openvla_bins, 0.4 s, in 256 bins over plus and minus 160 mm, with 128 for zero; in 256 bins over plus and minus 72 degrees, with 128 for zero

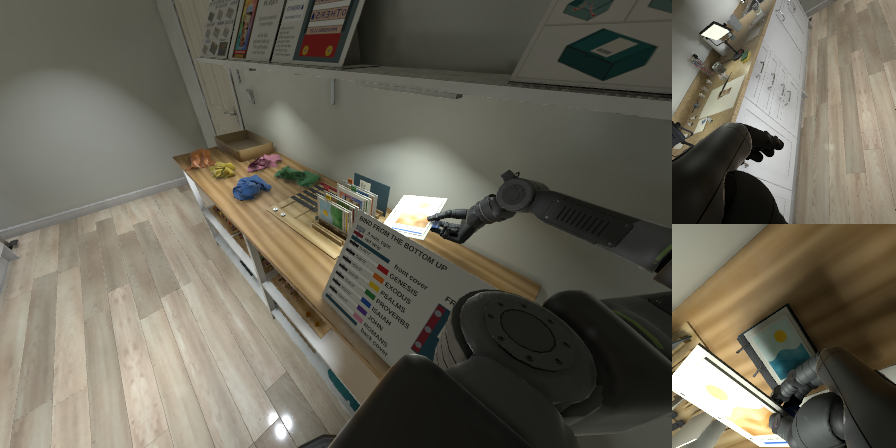R 281 -8 653, -79 -8 61, 37 73 58, 0, tips 15 39 124, 24 54 126, 6 54 125, -10 42 56, -22 42 51. L -475 301 65, 0 78 62, 96 18 -22, 96, tips 15 12 123, 21 -106 124, 4 -106 125, -13 -107 122, -28 -104 102. Base. Head -43 39. Camera 619, 0 -78 -62

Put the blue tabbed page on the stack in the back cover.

144 188 139 106 133 138 1 128 128 128 128 128 128 128 128 128 128 128 128 128 128 128 128 128 128 128 128 128 255 128 128 128 128 128 128 128 128 128 128 128 128 128 128 128 128 128 128 128 128
